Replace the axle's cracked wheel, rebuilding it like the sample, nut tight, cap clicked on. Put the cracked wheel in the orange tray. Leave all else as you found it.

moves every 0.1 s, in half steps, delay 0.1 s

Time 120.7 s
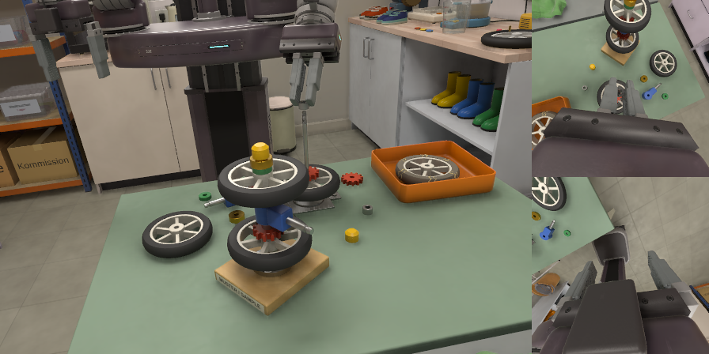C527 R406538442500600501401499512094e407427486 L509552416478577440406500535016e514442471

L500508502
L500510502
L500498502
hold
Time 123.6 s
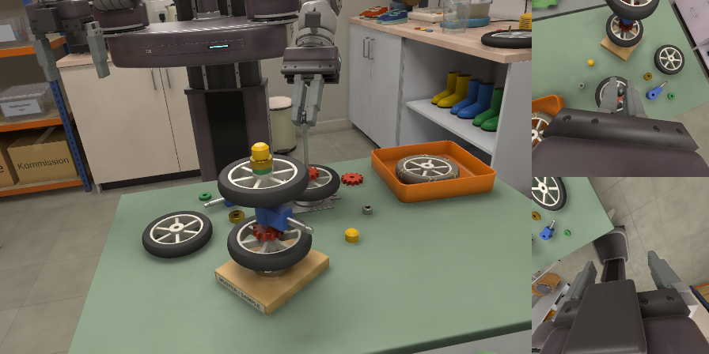C527 R406538442500600501401499512094e407427486 L509563416478577440406500534016e516453464

L500578500
L500568502
L502550502
L502530502
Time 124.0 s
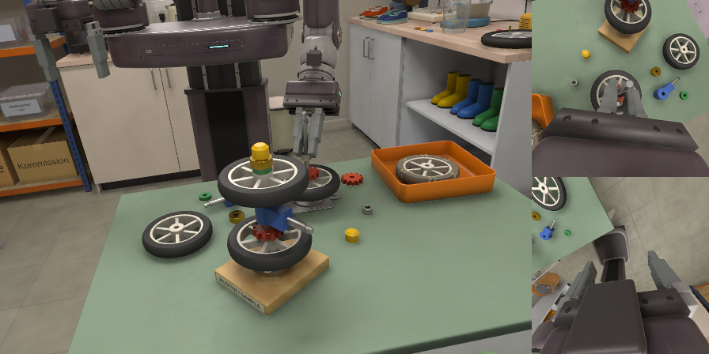C527 R406538441500600501401499512094e407427486 L509579416478577440406500534016e519466458

L502516502
L500506502
hold
hold
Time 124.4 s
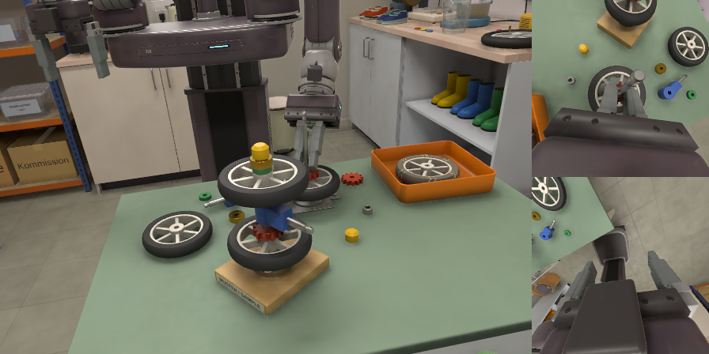C527 R406538442500600501401499512094e407427485 L509582416478576439406500534016e519469457

L500498502500500500538
L500496502
L500494502
L500490502
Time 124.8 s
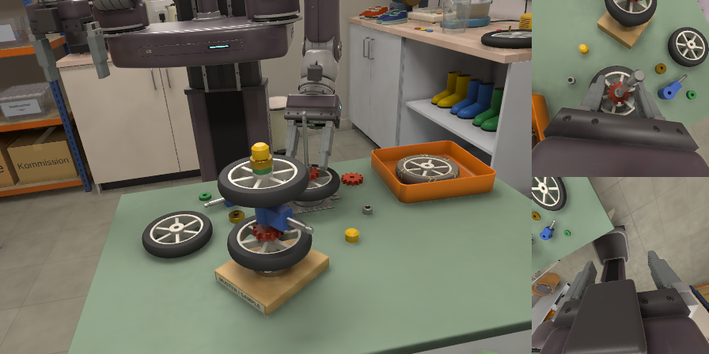C527 R406538441499600501401499512094e407427486 L509582416478577440406500534054e519468457

L500482502
L499474508500502500500
L502472531500508500500
L502478555500516500500
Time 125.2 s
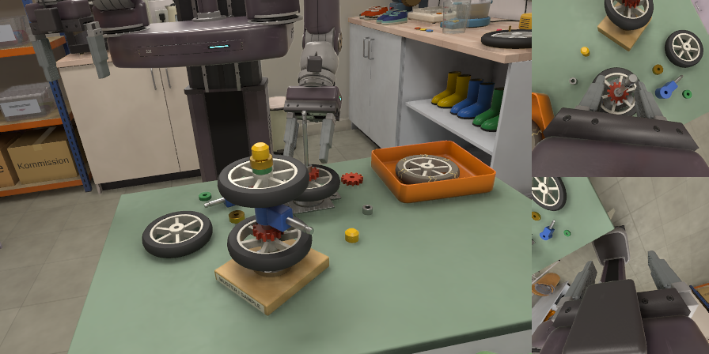C527 R406538441500600501401499512094e407427485 L509577419477577440407500537054e520464460

L485488562500522500500
L461496559500526500500
L436504537500530500500
L417510512500534500500
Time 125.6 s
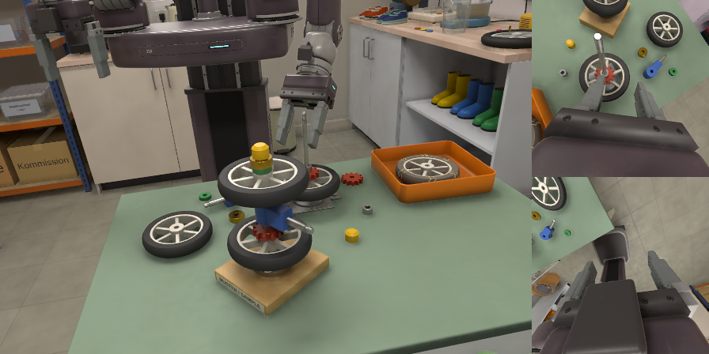C527 R406538442499600501401499512094e407427485 L499576430464577446417500556054e521462463

L408516493500534500500
L410520479500534500500
L419522472500532502500
L431526472500528502500
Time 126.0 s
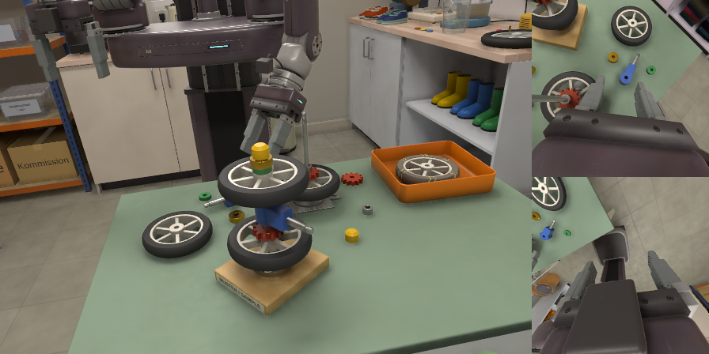C527 R406538441499600501401499512094e407427486 L483580426454577456431500572054e510467455

L454528481500520502500
L477526491500512500500
L490520497
L498514500
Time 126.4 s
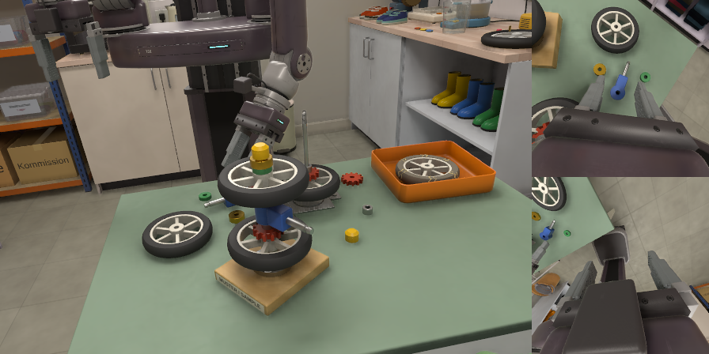C527 R406538441499600501401499512094e407427486 L476586423449577461439500579054e506472451

L500506502
L500502502
hold
hold
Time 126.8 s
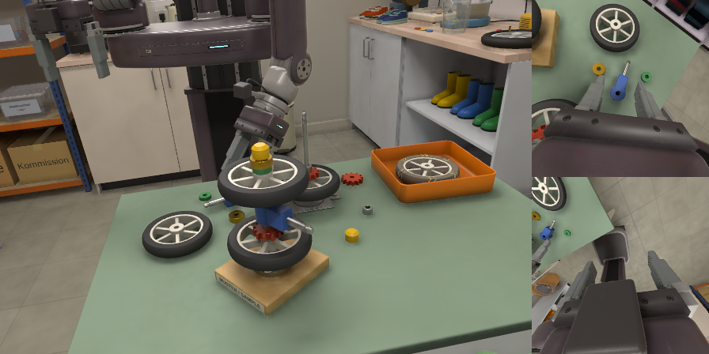C527 R406538441500600501401499512094e407427486 L476587422449577461439500579054e506474450

L500510502
L500522502
L500526500
L500524502
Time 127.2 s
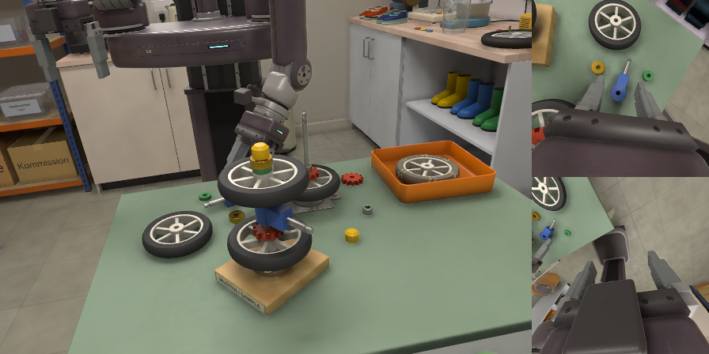C527 R406538441500600501401499512094e407427486 L476591422449577461439500579054e506478449

L500518502
L500510502
hold
L500500502
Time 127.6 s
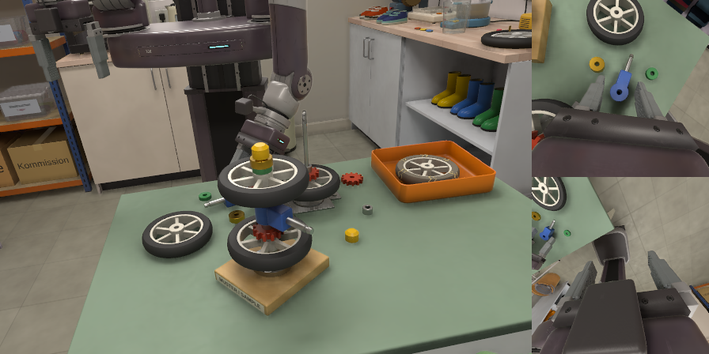C527 R406538442500600501401499512094e407427486 L476595423449577461439500579054e506481448

hold
hold
L500498502500500502460
L500498502500500502460
L502498502498500500460
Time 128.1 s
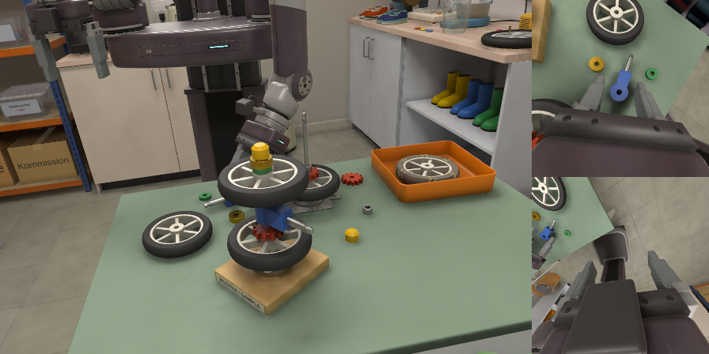C527 R406538441500600501401499512094e407427486 L476595422449576461439499579030e506481448

L502498502498500500480
L500496502500500500500
L500486502
L500472502
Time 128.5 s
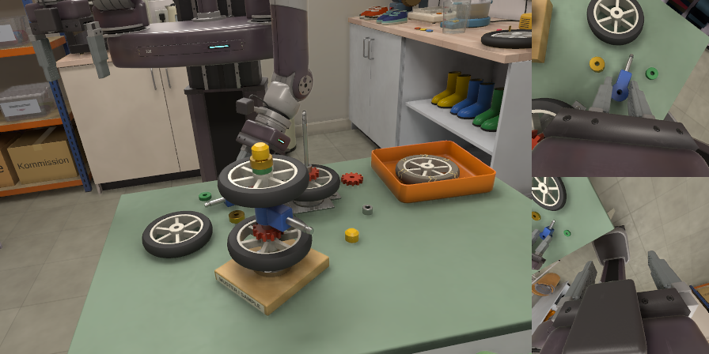C527 R406538441500600501401499512094e407427486 L476594423449576460439500579030e506480449

L500446502500504500500
L504422501500510500500
L512410500500512500500
L522408499500514500500
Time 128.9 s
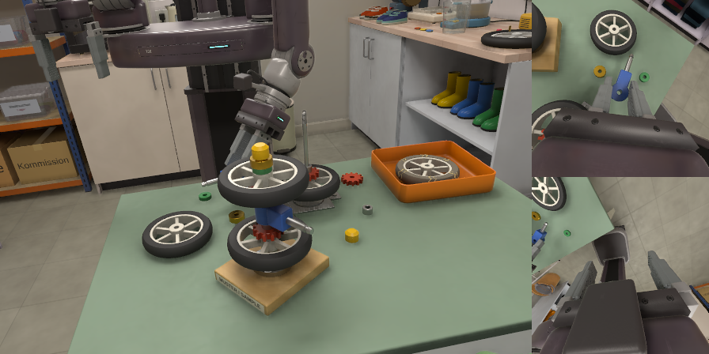C527 R406538442500600501401499512094e407427486 L478579422447577463443500582030e508465453

L533410497500516500500
L543416494500516502500
L552422491502516502500
L560428491502516500500
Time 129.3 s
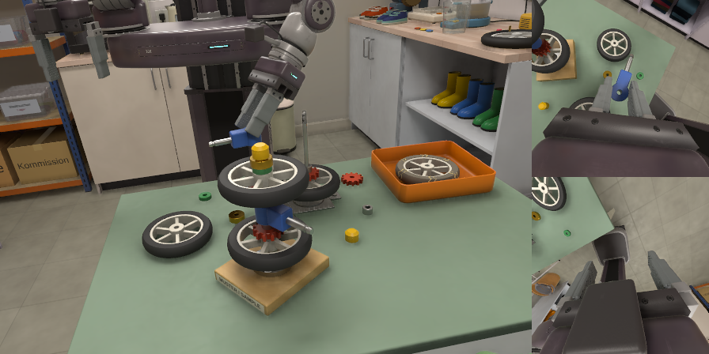C527 R406538441500600501401499512094e407427485 L488558420442576470454500589030e514450458

L568434490500516500500
L570442490500514500500
L566454491500510498500
L556470492500508498500
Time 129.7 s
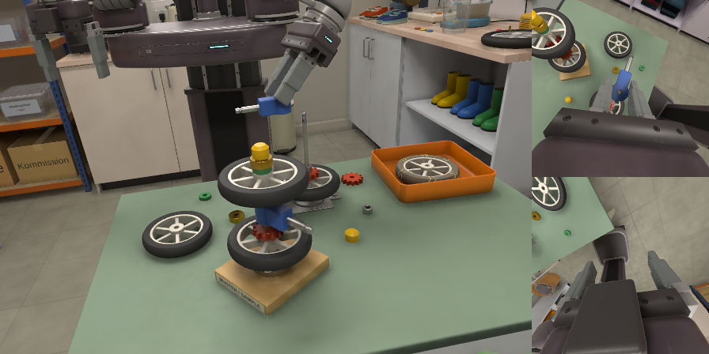C527 R406538441500600501401499512094e407427486 L501548418440576475462500592030e521442462

L539488494500506500500
L523502497500504500500
L510510499
L502510502
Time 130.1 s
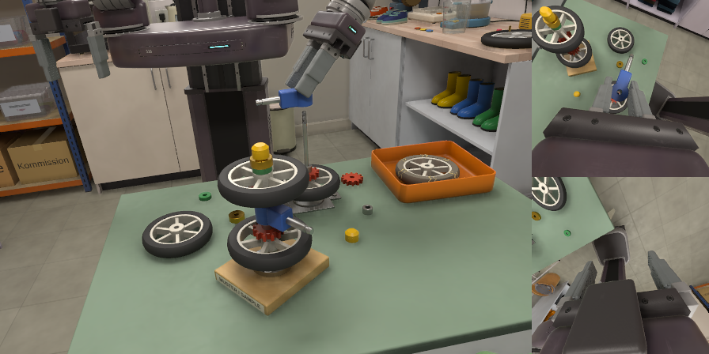C527 R406538441499600501401499512094e407427486 L507548417440576477465500594030e525444461

hold
hold
L500498502
hold
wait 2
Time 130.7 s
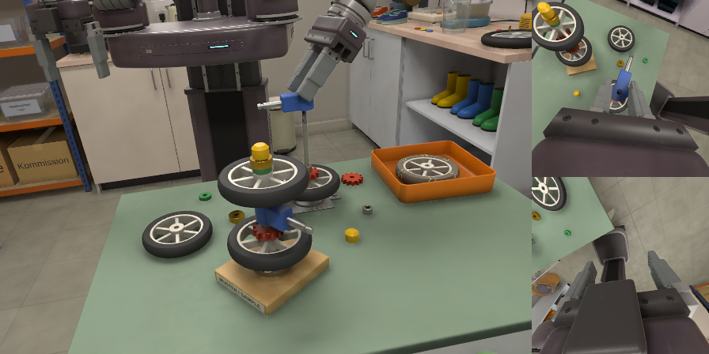C527 R406538441499600501401499512094e407427486 L507549417440576477465500594030e525444461

L498500502
L498504502
L499508504
L499510504
L500510502
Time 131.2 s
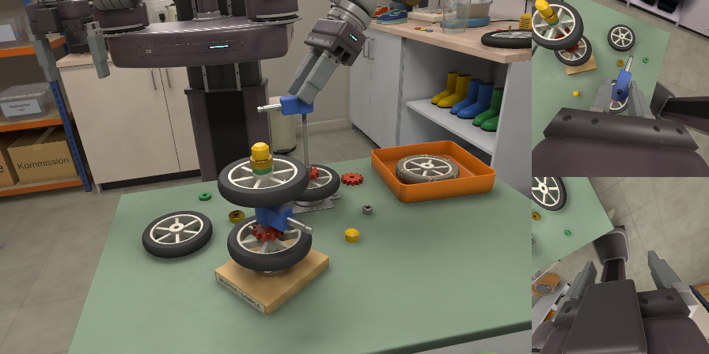C527 R406538441499600501401499512094e407427486 L507551417440576477465500594030e526445460

L500506502
hold
hold
L500518502
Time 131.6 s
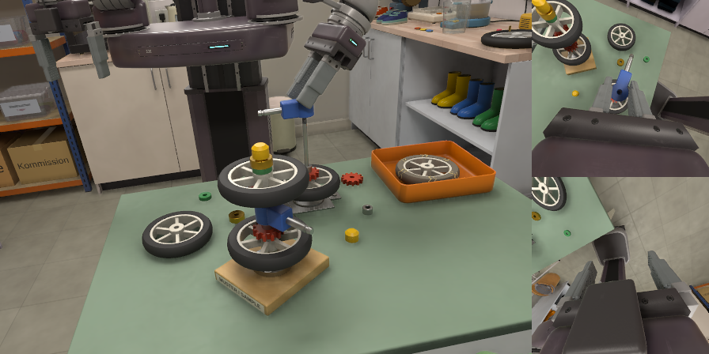C527 R406538441499600501401499512094e407427486 L507552417440576477465500594030e526446459

L500536502
L500526502500500500500
hold
hold
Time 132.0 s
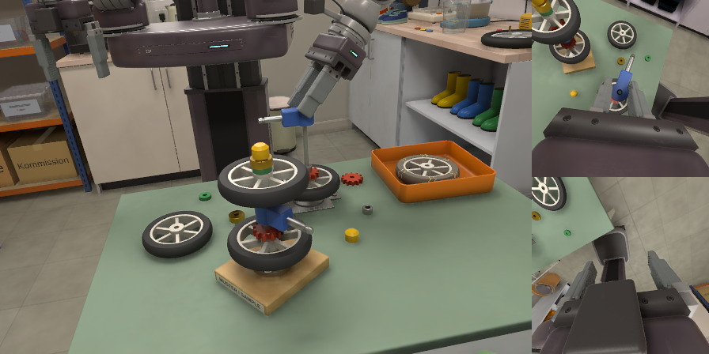C527 R406538442500600501401499512094e407427485 L507556417439576477465501594030e528449457

hold
L499504506
L497500506
L497500504
L498496500
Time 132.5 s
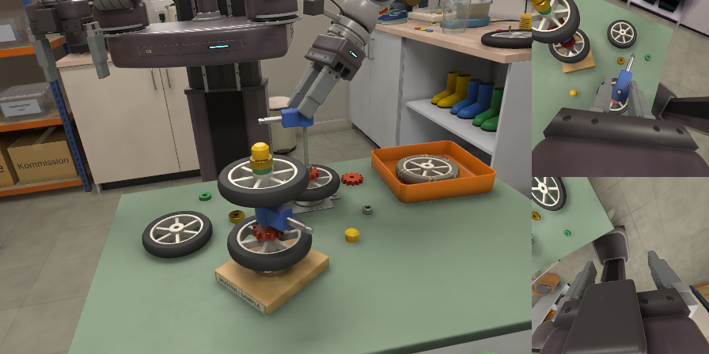C527 R406538441499600501401499512094e407427486 L507556417440576477465500594030e527449457

L498496498
L502496500
L504496503
L503498505
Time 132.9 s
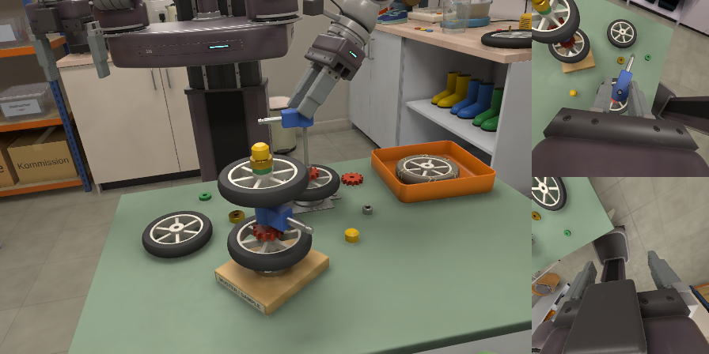C527 R406538441500600501401499512094e407427486 L507556417439576477465500594030e527449457

L501500504
L500502502
hold
hold
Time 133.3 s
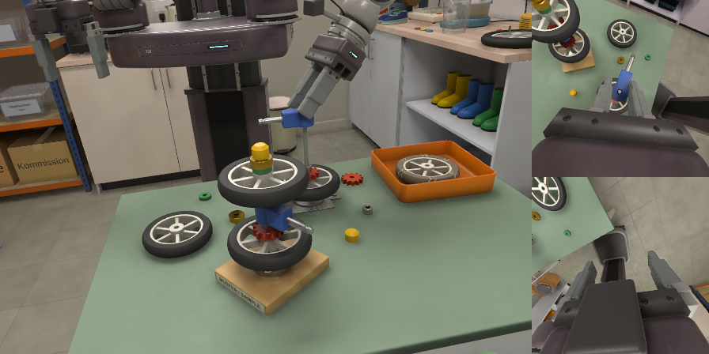C527 R406538441499600501401499512094e407427486 L507556417440576477465500594030e527450457

hold
L500516502
L500538502
L500560502
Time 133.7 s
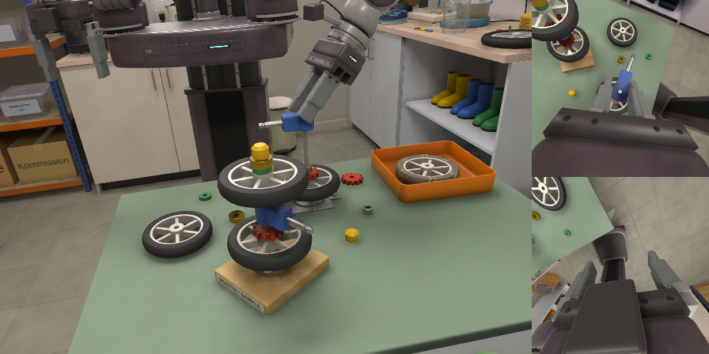C527 R406538442500600501401499512094e407427486 L507560417439576477465500594030e529453455

L500572502
L500562502
L500542502
L500526502
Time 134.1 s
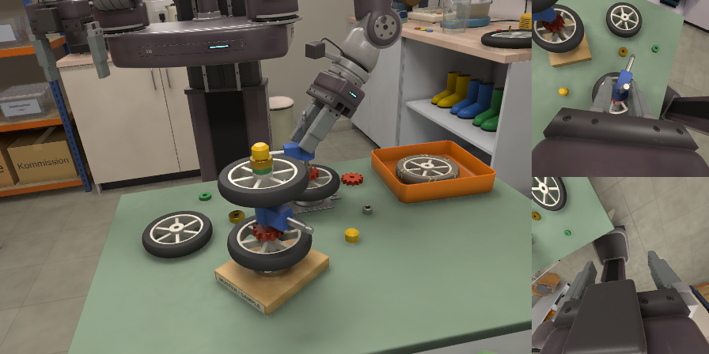C527 R406538441499600501401499512094e407427486 L507575417439576477465500594030e532464450

L500514502
hold
hold
L500498502500500500510
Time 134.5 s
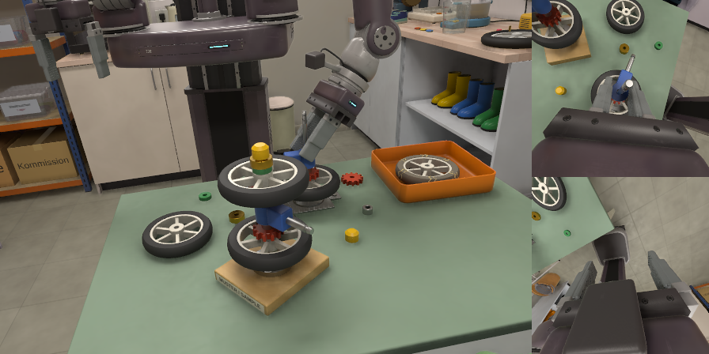C527 R406538442500600501401499512094e407427486 L507576417440576477465500594030e532465449

L500496502
L500494502
L499490504
L499478504
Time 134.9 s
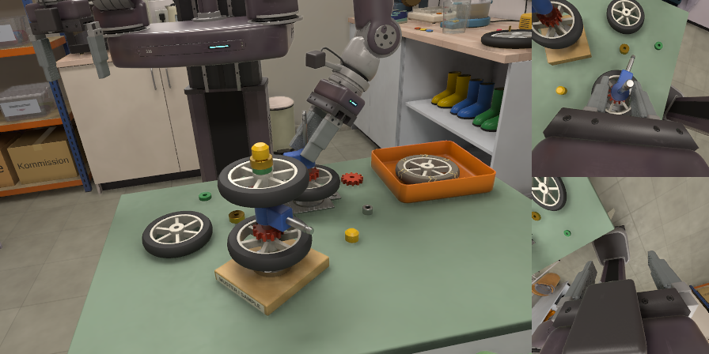C527 R406538441499600501401499512094e407427486 L507575417440576477465500594040e532465449

L501466504500498500500
L521470507500490500500
L543480510500480500500
L555492508500472500500
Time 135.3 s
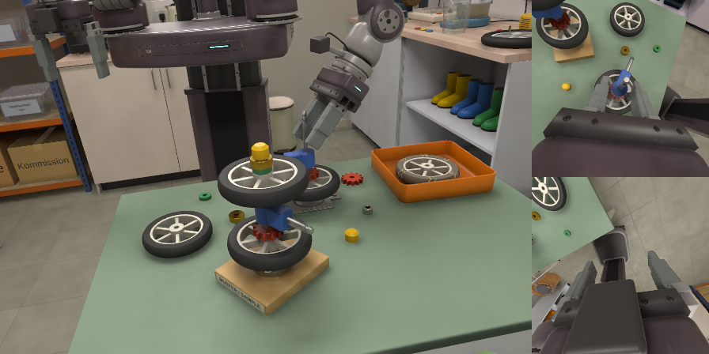C527 R406538441500600501401499512094e407427486 L512569418442576472457500591040e534460454

L560500505500468500500
L559508499500466500500
L554514492500466500500
L547518485500468500500
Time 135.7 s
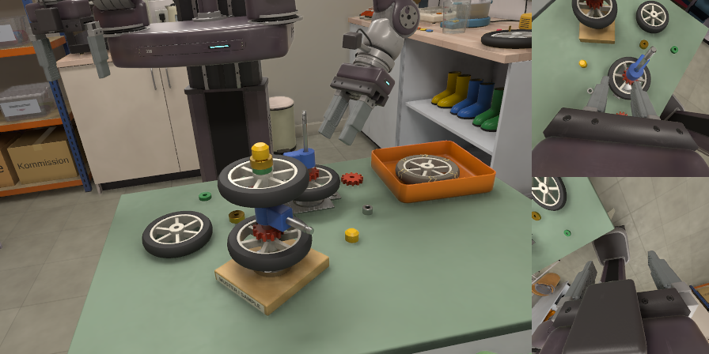C527 R406538441500600501401499512094e407427486 L525571418450576459436500577040e540461458

L542522478500468498500
L533528470500466498500
L523532465500466500500
L516536462500466500500
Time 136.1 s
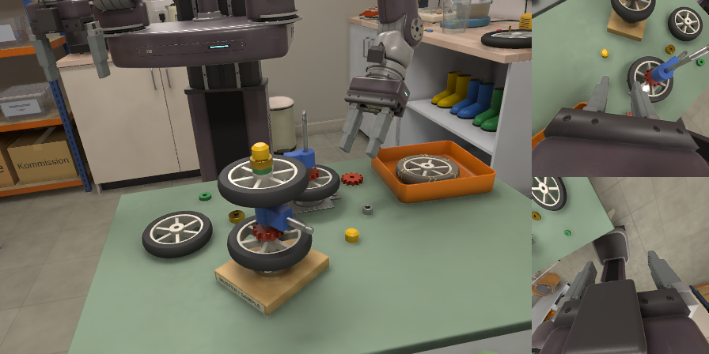C527 R406538441499600501401499512094e407427486 L533577411461576448419499559040e541467457

L508538461500466498500
L503536466498470498500
L498534471498476498500
L497528481498482498500
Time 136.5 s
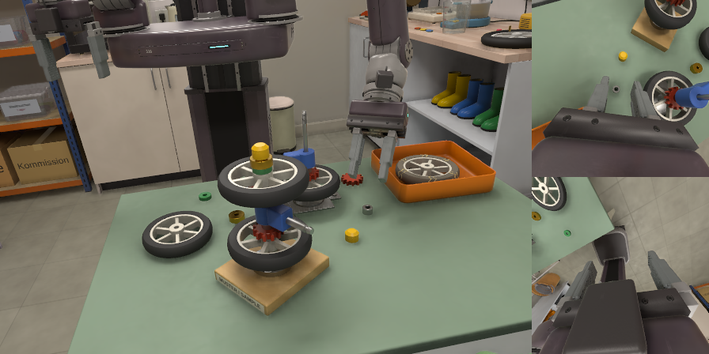C527 R406538441499600501401499512094e407427486 L534586403474577441408500540040e538475453

L497524492500488500500
L496518497500494500500
L498512502
hold
